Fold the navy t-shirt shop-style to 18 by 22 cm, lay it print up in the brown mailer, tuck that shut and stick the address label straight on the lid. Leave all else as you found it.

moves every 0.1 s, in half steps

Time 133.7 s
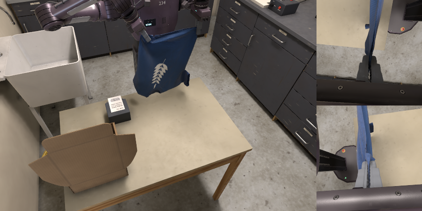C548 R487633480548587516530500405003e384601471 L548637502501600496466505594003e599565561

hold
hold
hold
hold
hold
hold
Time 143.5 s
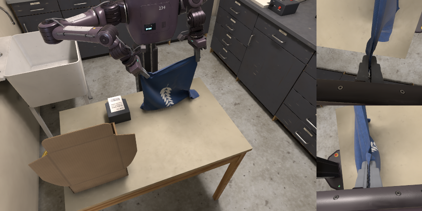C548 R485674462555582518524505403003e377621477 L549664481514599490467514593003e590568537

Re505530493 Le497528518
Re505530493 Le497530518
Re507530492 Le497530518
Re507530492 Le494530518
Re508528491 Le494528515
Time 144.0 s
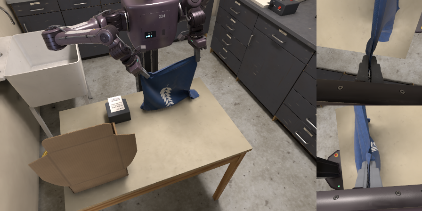C548 R485674462555582518524505403003e378630476 L549664481514599490467514593003e589576543

Re508526491 Le494526512
R500498503e507522492 Le493524511
Re507520492 L501500504e495520509
R501498502e507514492 Le495516507
Re507510492
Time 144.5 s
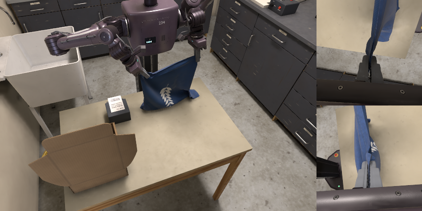C548 R485674462555582518524505403003e379636475 L549664481514599490466514593003e587582546

R500500503
hold
hold
L500500503
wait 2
R507506492503506500500 L507506489499502498500
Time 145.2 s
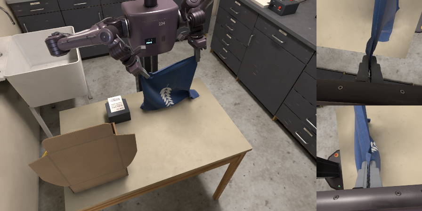C548 R485674462555582518524505403003e379636475 L549664481514599490467514593003e587583546

R512514480506510501500 L514512476496506498500
R518522471508514501500 L521522463496508498500
R523528461508518501500 L525528452496510498500
R526532459510520500500 L527532448495510497500
R524532460510520500500 L527534448495510497500e495512468
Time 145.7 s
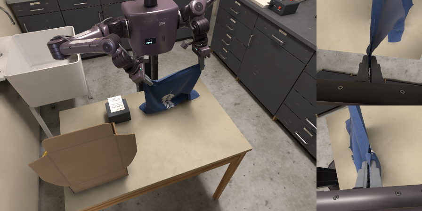C548 R491681453558580516510513401003e382639471 L555671470515598486474518595003e587585539

R523532461507520499500 L526534449495510497500e495512468
R523532461507520499500 L526534449495510497500e498514466
R523532459510520500500 L526534449495510497500e503522462
R523534461510520500500 L526536449495510497500e512534457
R523532461509520498500 L525536447493510498500
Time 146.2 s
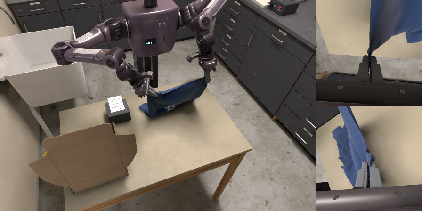C548 R497690442561578513492522403003e387642466 L562680455517597481483522596003e587590530

R523532461510520500500 L525536447493510498500e510536461
R521534463510522500500 L524538450493510495500e512542460
R521534463510522500500 L524540450493510495500e514546460
R520532464510522500500 L521540450495510497500e511546463
R521534465510520500500 L521540450495512497500
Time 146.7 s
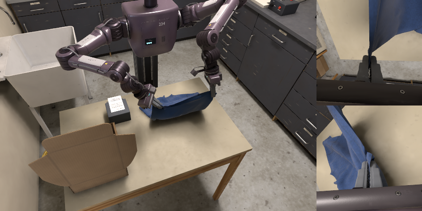C548 R502699431564577508474532409003e393646462 L569691441519595475493527596003e590601520

R521534465510520500500 L521542453495512497500
R520534464509522498500e523514487 L521542453493510498500
R518534465509522498500e524512486 L520540451493510498500e504544469
R519532467510520500500 L520540451495510497500e502548468
R520532464510520500500 L521542453495510497500e494540469
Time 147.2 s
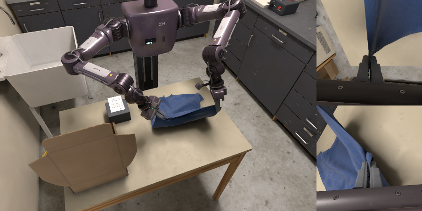C548 R508709420566575503458541419003e399650458 L574703427519593469503531595003e590611512

R520534464510522500500 L520542451492512496500
R518532465510522500500 L517540451492512496500e495548471
R517530464509522498500 L518540452495510497500e494554469
R517532464509520498500 L518542452495510497500e485546468
R519532462510518500500 L517540451495510497500
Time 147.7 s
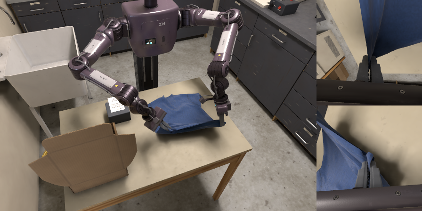C548 R513719410567575498443548433003e406655455 L580715413518591463514535593003e588622505

R517532461510520500500 L518540452495510497500e482548474
R517530461509520498500 L517540454495510497500e482558474
R517530461509520498500 L517540454492510496500e476552473
R517530461510522500500 L517540454492510496500e466548471
R516528462510520500500 L515538455495510497500e466558473
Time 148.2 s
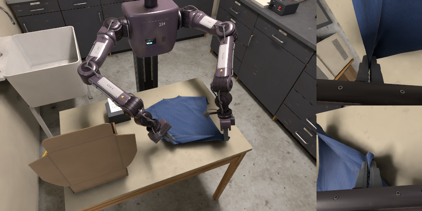C548 R518728398566575492432555451003e417660453 L585727399518588457523539589003e582634498

R514524466509518498500 L514534460495510497500e469562476
R510518477506516498500 L512526473495508497500
R506512485504510499500 L506516485
L501504494499502498500
R500498500500502500500
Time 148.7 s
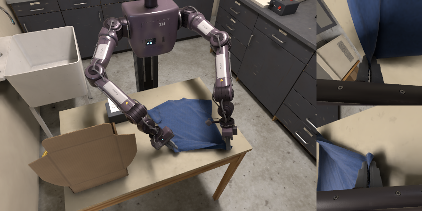C548 R521733391566574490428558462003e423663452 L587734391517587453529541587003e577644494

hold
hold
hold
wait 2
L499496506
hold
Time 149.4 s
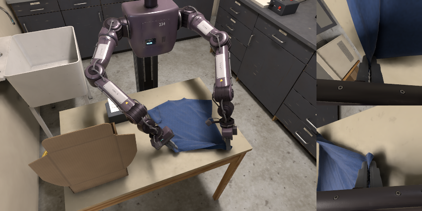C548 R521733391566574489428558462003e423663452 L587733391517587453529541587003e577644494

hold
L501498504
hold
R497498500
R495498494
R492500486
R488500479
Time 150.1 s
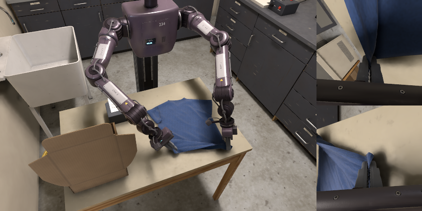C548 R520733389566574489428558462003e424662452 L587733391517587453529541587003e577644494

R487500477
R487498477
R489498483
R491500489
R493500495
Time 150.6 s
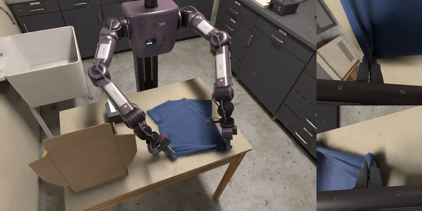C548 R517733383566574489428558462003e428661451 L587733391517587453529541587003e577644494

hold
hold
hold
R499500493 L501502504503490500500
R501504482 L501506504507480499500
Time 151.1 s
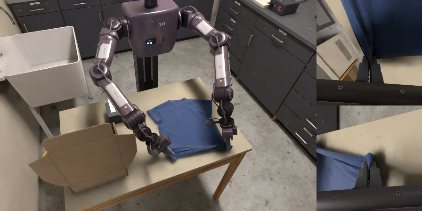C548 R517733381566574489428558462003e429661451 L587734391519588456525539589003e576644493

R501504479 L498508504510476497500
R501504482 L497506505510478497500
R500500490 L496500508506486498500
L497496510
hold
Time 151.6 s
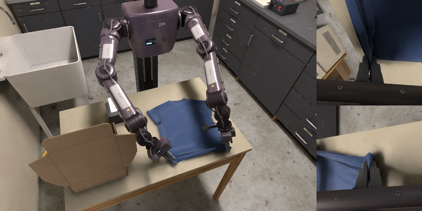C548 R517735377566574489428558462003e437660450 L587735391526590464513534593003e561651488

hold
hold
hold
hold
R498496507
hold
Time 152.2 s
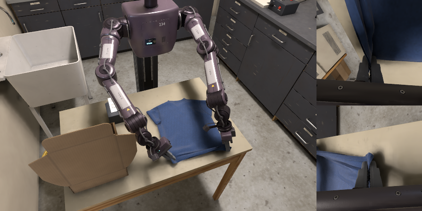C548 R517734377566574489428558462003e436660450 L587735391526590464513534593003e561651488

hold
hold
hold
L500498510501500502510
R499498506
hold
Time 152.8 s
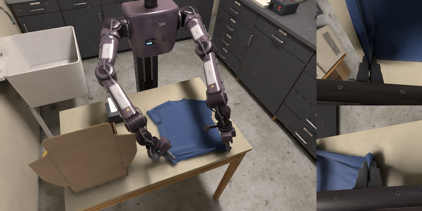C548 R517734377566574489428558462003e436660450 L587735391525590465513533593003e560652488

R499498506
hold
hold
hold
hold
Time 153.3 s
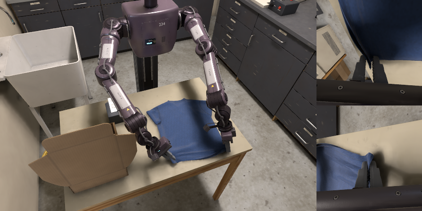C548 R517734377566574489428558462003e436661450 L587735391525590465513533593012e560652488

hold
hold
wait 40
L500500510500500500512
hold
hold
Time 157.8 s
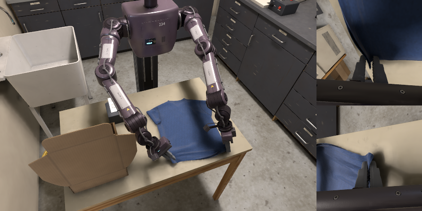C548 R517734377566574489428558462003e436661450 L587735391525590465513533593015e559652488

hold
L497502512500500500514
hold
hold
hold
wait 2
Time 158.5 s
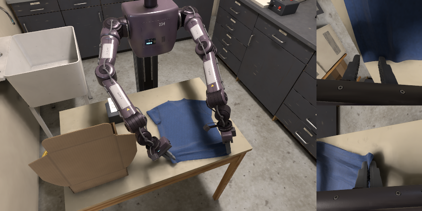C548 R517734377566574489428558462003e436661450 L587734390526590464513533593035e560651488

L493490508501500502503
L485474504501500502506
L482458504499494506500
L485450510499486511506
L486452521500480516500
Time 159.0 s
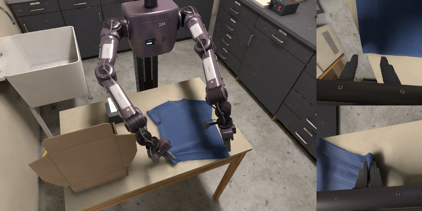C548 R517734377566574489428558462003e436661450 L583726390523591466505534594043e558648487

L485460532501476517500
L484462541501474520500
L480460546501474520500
L477458549501474520500
L475462548502474519503
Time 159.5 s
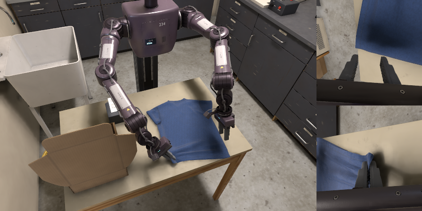C548 R517734377566574489428558462003e436661450 L578715400513595471475532592043e574637493

L476470544504474518500
L477478539504472515500
L477484536507470512500
L476486537509470511500
L473488540506472511500e501488502
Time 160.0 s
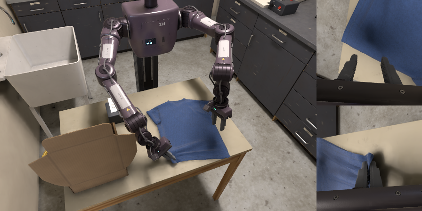C548 R517735377566574489428558462003e436661450 L571709409508597479448522582046e580634496

L472488542505472509500e504478505
L469486548507470509500e502476506
L465486549506470511503e505476506
L461488551506470511500e506476508
L460490555507470509500e506476511
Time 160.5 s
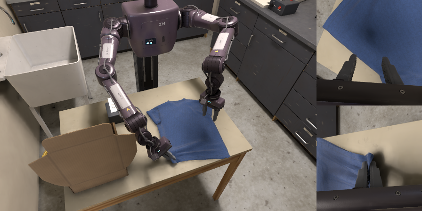C548 R517734377566574489428558462003e436660450 L562706422504599486425513565049e584627500

L458488556507470509500e503472510
L454486557506470511500e504470512
L452488561507470512500e503468513
L450490563507470512500e504472515
L450488563507470509500e504474515
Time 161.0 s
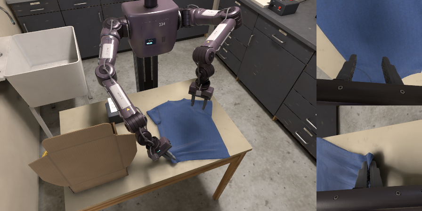C548 R517734377566574489428558462003e436661450 L549703438498600492409501541049e587618505

L449488564507470509500e503474513
L447490562506472511500e507486512
L452492559506474511500e512500511
L465492543505480506500
L478494527502488503500
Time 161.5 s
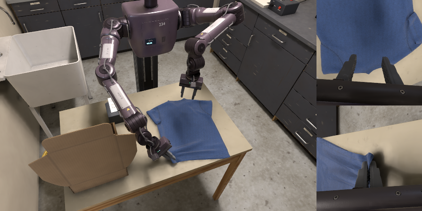C548 R517734378566574489428558462003e436661450 L536701452492600496402493519049e590614509

L488498514501494502500
L498500507501498502500
hold
hold
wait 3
L500500500
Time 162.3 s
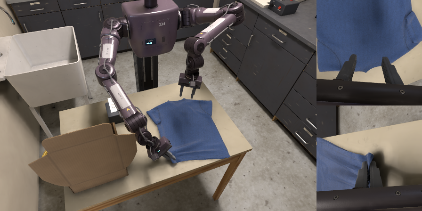C548 R517734377566574489428558462003e436661450 L536701453491600497402492517049e590615510

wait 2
L500498503
hold
R499498506
R497498510 L499498508 B502500500
R496498514 L497498512 B505499500
